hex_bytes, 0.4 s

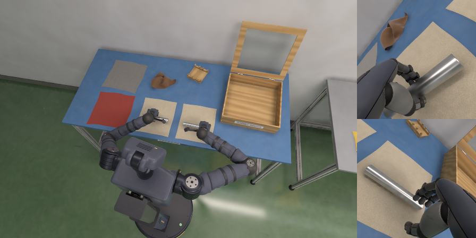R 109 1398 643, 0 100 1, 23 -1 97, 45, tips 15 17 124, 21 77 126, 4 77 125, -13 78 122, -28 80 109. L -228 1459 779, -12 99 3, -22 0 -98, 24, tips 16 -30 124, 24 -68 125, 6 -70 125, -10 -43 56, -22 -42 51. Base. Camera 2341, -3 88 47, 100 4 0

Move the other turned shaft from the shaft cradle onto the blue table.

7FC8017FB800800800879800800800800800800800800800800800800800800800800800800800800800E6F800800800800800800800800800800800800800800800800800800
